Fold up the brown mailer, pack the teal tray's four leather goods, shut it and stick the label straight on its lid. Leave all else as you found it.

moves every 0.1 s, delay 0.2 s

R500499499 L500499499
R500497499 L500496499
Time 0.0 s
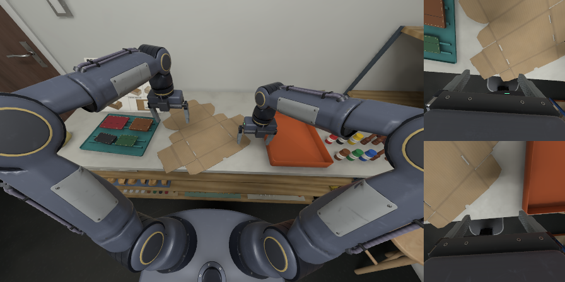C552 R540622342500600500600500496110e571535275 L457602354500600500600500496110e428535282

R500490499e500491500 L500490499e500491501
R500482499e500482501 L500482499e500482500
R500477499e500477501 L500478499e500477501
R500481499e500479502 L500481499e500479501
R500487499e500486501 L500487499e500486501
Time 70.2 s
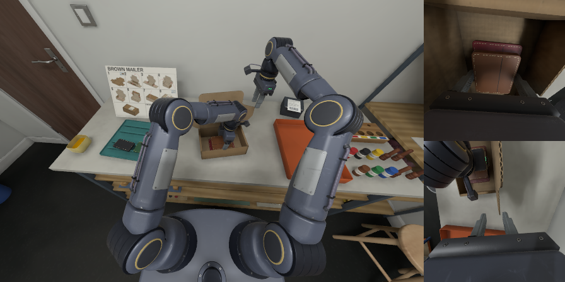C552 R548607389490599498487500599036e569558313 L510657368478598501514504401089e471564320

hold
hold
L499500499501500500510
L499500499501500500509
hold
hold
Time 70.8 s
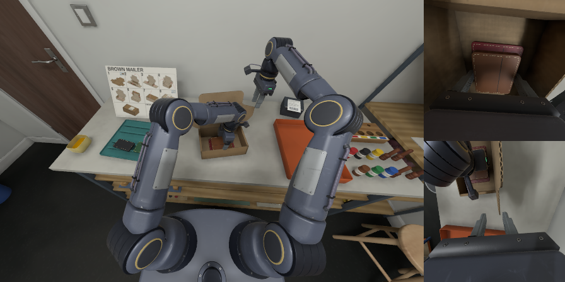C552 R548607389490599498487500599036e569558313 L510658368479598501514504401090e470564320

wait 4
L498500499
hold
hold
hold
L500474496
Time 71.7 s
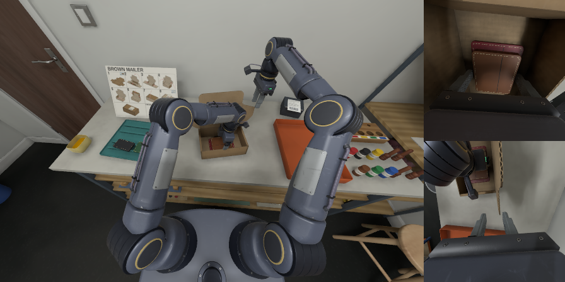C552 R548607389490599498487500599036e568558313 L509658368479598501514504401098e470564320

L498450492500500500512
L485445487
L469460483500499500500
L454472482502491497500
L445480482505482494500
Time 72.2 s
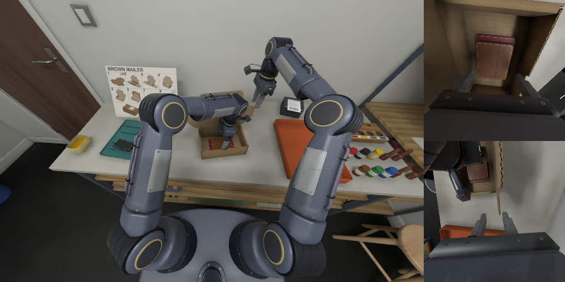C552 R548607389490599498487500599036e568558313 L507644365479598502514505401098e466556315

L441488484507476491500
L439491488508473490500
L440497495508472490500
L439501501508472491500
L437505505508473491500
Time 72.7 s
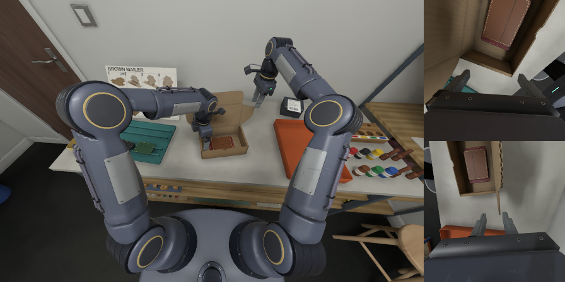C552 R548607389490599498487500599036e569558313 L480634357489599506545510411110e442541299

L437507508508475491500
L439508509507478492500
L437508509506479493500
L437507508506480493500
L437506506506481493500
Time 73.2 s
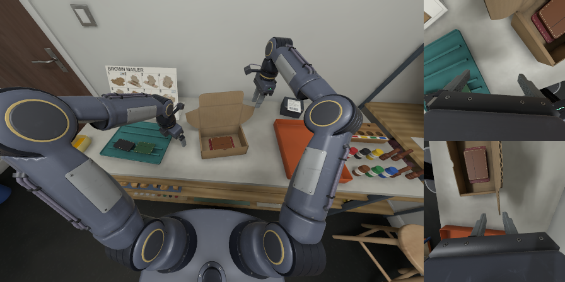C552 R548607389490599498487500599036e569558313 L449637360500598518581510443110e427538286

L438505505507481493500
L438504505507480494500
L451503503504487496500
L464502501
L481501499500499500500
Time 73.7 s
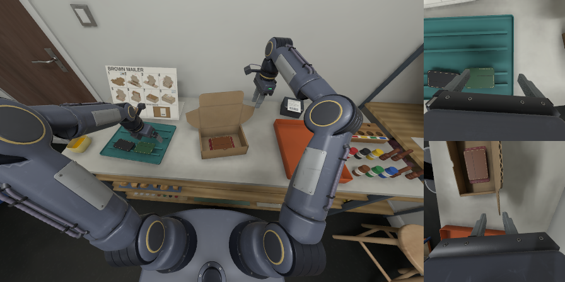C552 R548607389490599498487500599036e569558313 L416640363504595529597503476110e418539282

L494500499
hold
hold
hold
hold
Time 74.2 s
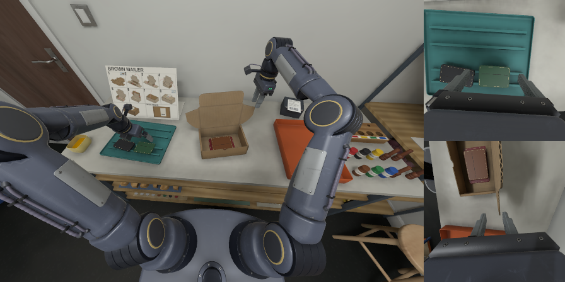C552 R548607389490599498487500599036e569558313 L406641364504595531598502480110e415540282

L501499499
hold
L501499499
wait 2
L501484509498511503478
L501469518496523507500
L502456521494529509500
L502453512494528509500
L503452500494529509500
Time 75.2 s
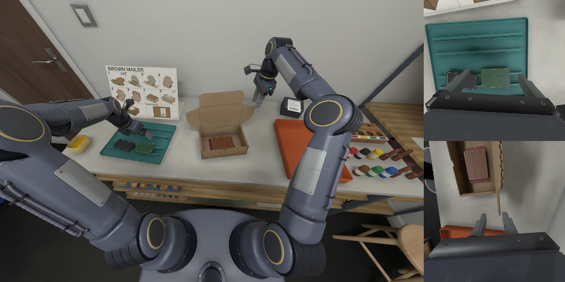C552 R548607389490599498487500599036e569558313 L407635367504596527593506465104e416541283

L504459486494529509500
L504474473494529509500
L504487465494529509500
L502505463494528509500
L501519467494529509500
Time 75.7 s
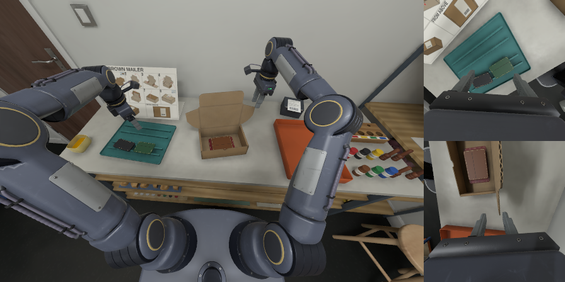C552 R548607389490599498487500599036e569558313 L408615365499599515562512423088e417539280

L499533478493529509500
L497543491493529509500
L495547507494529509500
L494545517494528508500
L495533517495522507500
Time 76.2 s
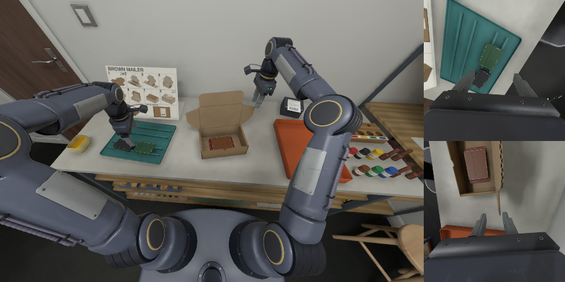C552 R548607389490599498487500599036e569558313 L408626353489599507514508401088e417538276

L496520513497516505500
L499507507499509503500
L500502502
hold
hold
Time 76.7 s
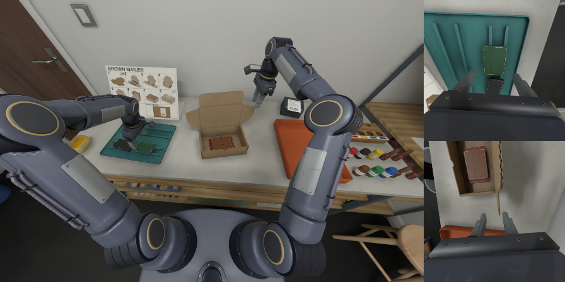C552 R548607389490599498487500599036e569558313 L406642359481598504477500403088e416543290

L500499498502488497522
L500500496504476495500
L500500496504470493500
L500500496504470493500
L500500497504469493500
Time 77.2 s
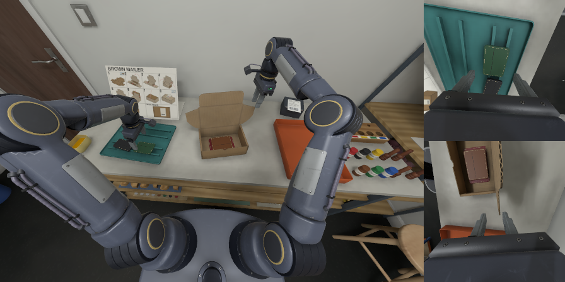C552 R548607389490599498487500599036e569558313 L406642359483598504493503400088e416543289

L500500496504470493500
L500500497504471493500
L500500496504471493500
L500500497504470493500
L500499497504470494500
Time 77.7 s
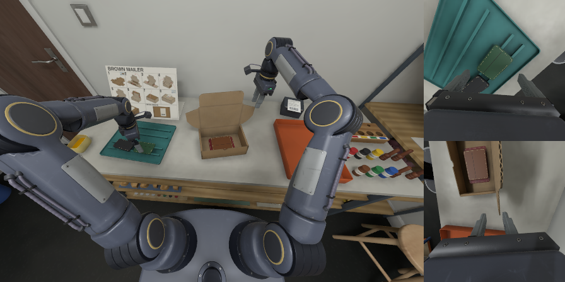C552 R548607389490599498487500599036e569558313 L406642358493600505546507412110e416543288

L500500497504471494500
L500500497504471493500
L500500497504470493500
L499499498504472493500
L500499498503477495500
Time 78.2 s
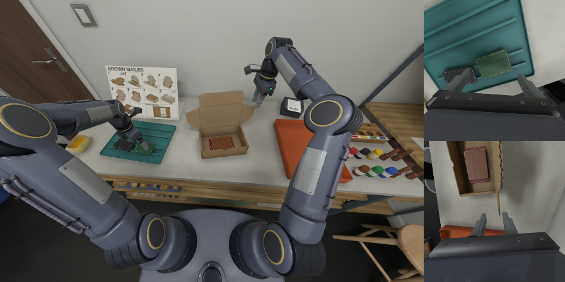C552 R548607389490599498487500599036e569558313 L405643357501599511586504449110e416541285

L500500498502483496500
L501500499501491498500
hold
L500499499
L500499499500500500500
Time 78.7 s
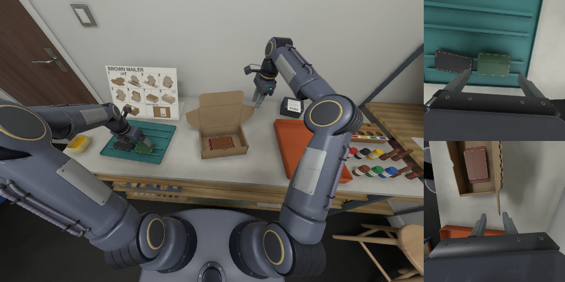C552 R548607389490599498487500599036e569558313 L405643356505599517599498483110e416540283

L499496497500502500478
L495484490499510502500
L490469482498520505500
L488458479497526506500
L488452482496529507500
L494452494496531507500
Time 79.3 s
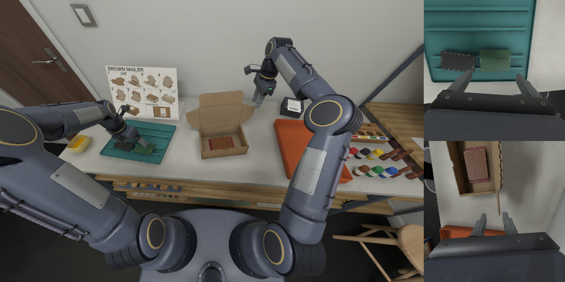C552 R548607389490599498487500599036e569558313 L403637353504599514595501470093e416539278

L501456506495531507500
L509469520495530507500
L515482529496531508500
L517500532496530508500
L518515530496530507500
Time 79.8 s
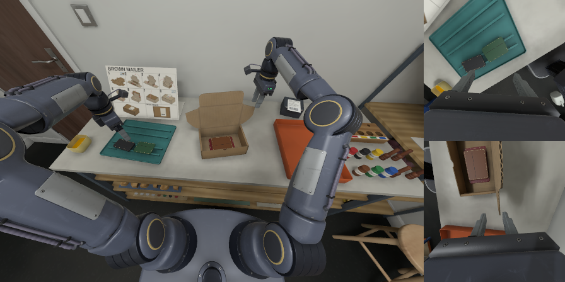C552 R548607389490599498487500599036e569558313 L401615352497600507566507425088e417537274

L514532522496530507500
L507543510497530507500
L500549496497531507500
L495547486496529507500
L493536483497524506500
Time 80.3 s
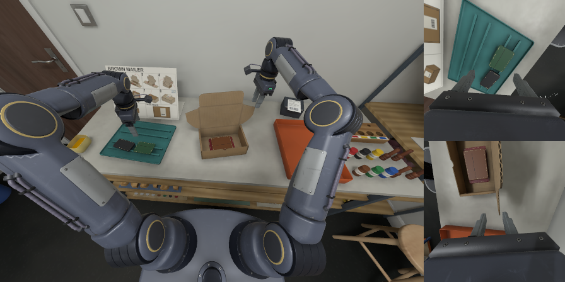C552 R548607389490599498487500599036e569558313 L408625365487599503516506401088e418542288

L494523487498518504500
L497508493499509502500
hold
hold
L500500498502488497522
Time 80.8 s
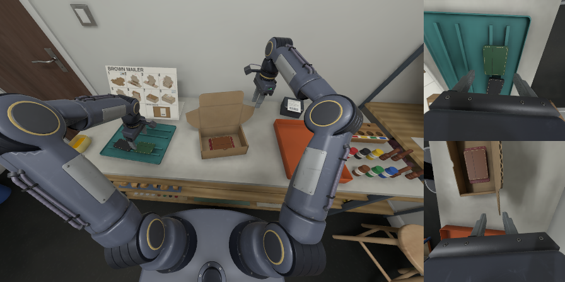C552 R548607389490599498487500599036e569558313 L406641360480598505478500403088e416543290

L500500496504476495500
L499500496505471494500
L500500496504471493500
L500500497504470493500
L500500497504470493500
